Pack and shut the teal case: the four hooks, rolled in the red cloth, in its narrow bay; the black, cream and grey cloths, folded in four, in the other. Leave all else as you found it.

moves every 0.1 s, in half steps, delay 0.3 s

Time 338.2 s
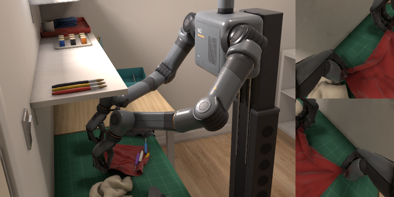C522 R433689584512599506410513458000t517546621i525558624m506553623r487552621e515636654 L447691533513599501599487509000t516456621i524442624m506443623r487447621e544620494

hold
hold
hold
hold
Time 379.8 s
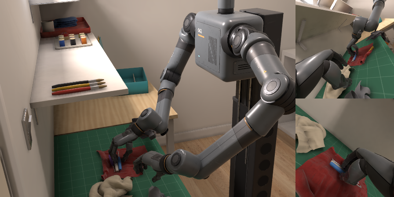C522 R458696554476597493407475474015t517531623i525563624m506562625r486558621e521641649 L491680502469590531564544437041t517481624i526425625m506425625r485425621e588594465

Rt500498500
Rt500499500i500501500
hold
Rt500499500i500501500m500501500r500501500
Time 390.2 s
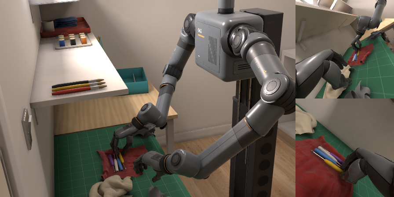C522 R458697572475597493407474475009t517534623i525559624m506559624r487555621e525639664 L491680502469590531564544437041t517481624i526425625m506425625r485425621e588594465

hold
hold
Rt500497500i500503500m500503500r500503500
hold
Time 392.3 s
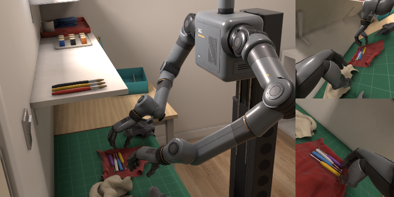C522 R457690574482598495406481471031t517523623i526571624m506571624r485571621e522636668 L484679508468592521578538451041t517482624i526425625m506425625r485425621e590600466

R468496512502496497500 L446510538496468488500
R465496513502496497500t500498500i500502500m500502500r500502500 L441510538496468488500t500501500r500499500e452560540
R462496513501498496500 L441514538495470489500e446556545
R462496510501498496500t500498500i500502500m500502500 L441514538495470489500i500499500m500499500e442550550
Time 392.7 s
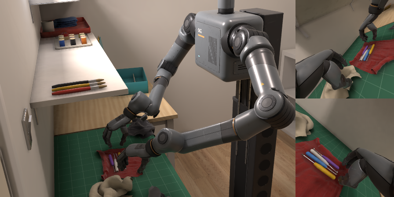C522 R452688576485599495406484468036t517521623i526573624m506573624r485573621e519633669 L474682516473596513590529468042t517482624i526424625m506424625r485424621e585610471

R463496509501498496500i500501500r500501500 L444512537497470491500
R463498512501498498500t500498500i500502500m500502500r500502500 L446512534497474491500t500501500
R467496509501498498500i500501500 L451514530497476491500
R470498509501498498500t500498501i500502500m500502500r500502500 L456512526497478491500m500499500r500499500
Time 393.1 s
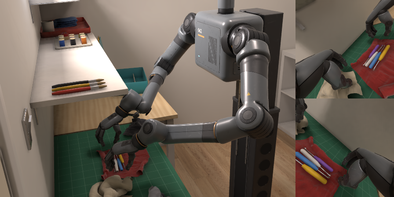C522 R444687578488599496407487466039t516519623i526575624m506575624r485575621e514630669 L461684524480598505597520490043t517483624i526424625m506424625r485423621e573623481

R474498507m500501500 L463510523497482493500
R478498507 L471506519498486496500
R488498504498500499500 L484504509499492497500
hold
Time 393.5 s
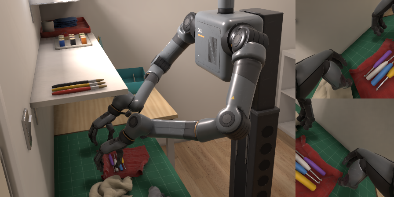C522 R437687580490599496407489464043t516517623i526577624m506577625r485577621e511628669 L450687530487599500599512509044t517484624i526423625m506423625r485423621e561629493

hold
hold
L500500500
hold
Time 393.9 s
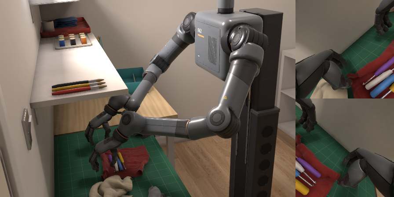C522 R433687581490599496407489464045t516516624i526578624m506577625r485578621e509627668 L446689533490600499598510516045t517484624i526423625m506422625r485422621e556630497

R500502500501500498500t501501500i500498500m500499500r500499500 L499502502498504499500t500499500i500501500m500502500r500502500
R500504500502498497500 L498506499499510497500
R498508499502498497500t500502500i500500501r500497500e487492498 L498510496501516496500t500498500m500501500r500503500
R497512501503498495500t500506499i500498500m500499500e488492497 L496512495499522494500t500493499i500503500m500502499
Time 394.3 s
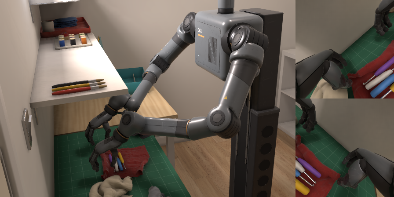C522 R434687581490599496407490464045t516516624i526578624m506577625r485578621e509627668 L446689533490599499598510515045t517484624i526423625m506422625r485422621e556630497

R496512499503498492500t500502500m500498500 L493516496500526493500t500498500i500502500m500503500r500502500
R496514499503498492500t500504500i500497500r500498500 L495518497500528493500t500497500m500502500r500502500
R497516501502498494500t500508499i500495500m500497500r500497500 L495518497500526493500t500493499i500504500m500503500r500504500
R497514501502498494500t500502500i500497500m500496500 L495518497500522493500t500501500i500501500m500501500
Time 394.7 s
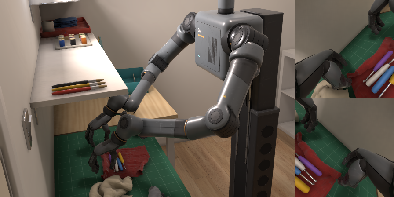C522 R433689581494600498407494463040t517520624i526576625m506576625r485575621e507626668 L445691532494600499600506501038t517480623i526425625m506425624r485425621e554628495

R499514502503498495500t500504499i500497499m500498499r500497500 L498518496501518496500t500496499i500503499m500502499r500504500
R499514502t500499500i500499500m500498500 L499516497499514497500t500500501i500502500m500502500r500502500
R499514502t500502500i500498500 L499514497499508497500t500497500m500501500
R500512500t501507499i500496500m500498500 L500512500t501491498i500505499m500503499
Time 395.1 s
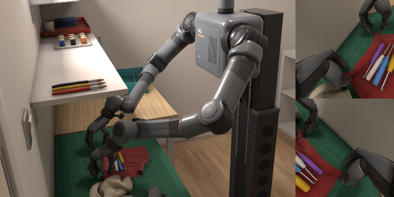C522 R433692581499600500408499461031t517525623i526571625m506572624r485572621e506626665 L444695531499600500598501483033t517477623i526428625m506427625r485429621e549623493

R500514500498500499500t500498500i500499500m500499500 L500512500t500501500i500501500m500502500
R500514500i500501500m500499500 L500514500t500497500i500501500m500501500
R502512501 L500514500t500493499i500503500m500502500
R502512501 L501512503t500503501i500500501m500501501
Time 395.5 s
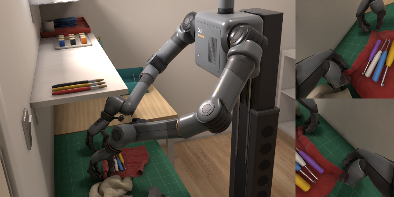C522 R432695581500600500408500461024t517528623i525568624m506571624r485571621e506626664 L444698531500600500597500478024t517471622i525432624m506430624r485430621e547622493

R500512500 L501508503
R500508500 L500508500
R500504500 Li500497500m500499500
Lt500505500m500498500
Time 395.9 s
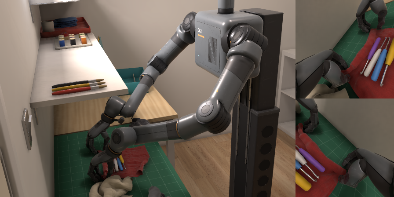C522 R433698582500600500408500461030t517524623i526570624m506570624r485571621e506627663 L444701531500600500597500478022t517470623i525434624m506432624r485430621e547623495

R498502499 Li500497500
Lt500505500i500497500
L504508498t499505501
Rt500502500i500499500m500498500r500498500 Lt500501501i500500501m500501501r500502500
R498502499t500503500m500499500 L501508498t500496500i500503500m500501500r501506500
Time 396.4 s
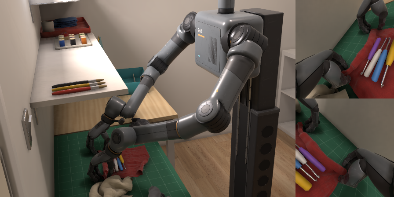C522 R433699582500600500408500461030t517523623i526569624m506570624r485571621e507627663 L444701531500600500597500478026t517474623i525432624m506432624r485431621e547623495

R497502498t501508499i500496500m500498500r500496500 Lt501488497i499507498m500504499
Rt501513497i499493499m500497499 L500508500t502481494i499511497m500506498r500505500
R497502498t501512497m500496499r500496500
R495500497t501512497i499492498m500495499r500495500 L494504501t501488497m500504499r500502500
R495500497t500505499i500496499 L497502501i500503500m500503500r500502500
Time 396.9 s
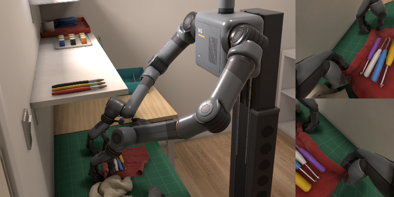C522 R432699581500600500408500461023t517529623i525567624m506568624r486568621e506627662 L444701531500600500598500478020t517471623i525436623m506434624r486436621e547623495

R496498495t500508498i500494498m500496499r500496500 L499502502t500497500i500503500m500502500r500503500
R496498495t500506498i500495499m500496499r500497500 L497502501t500496499i500504499m500503500r500503500
R495500497t501506498r500497500 L496502502t500495499i500504499m500503500r500503500
R494500498t501505499i500496499m500497500r500497500 L496502502t501494498i500505499m500503500
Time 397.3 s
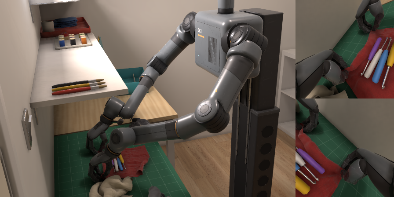C522 R431699581500600500408500461004t518541620i525559623m506563623r486562621e506627662 L443702531500600500597500478000t518457619i525442622m506439623r486439621e546623496

R497500498i500495499 L496500502t501493498r500502500
R497500498t501505499m500497500r500498500 Lt501492498i500505499m500502500r500502500
Rt501506498i499493498r500498500 L497502501i500506498r500502500
Rm500497500r500497500 Lt501491497m500503500r500502500e495494497
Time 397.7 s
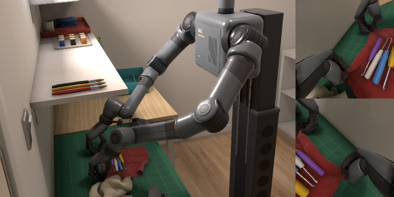C522 R431699580500600500408500461000t518544619i525558623m506559622r486559621e505627661 L443701532500600500598500478000t518457620i524443623m506442623r486442621e545623497

Rt501507498i499492498 Li499507498r500502500
Rm500498500 Lm500503499r500502500
Rt501506498m500498500r500498500 Lt501490497i499508498m500503499
Rt501507497i499492497m500497499r500498500 Lr500501500
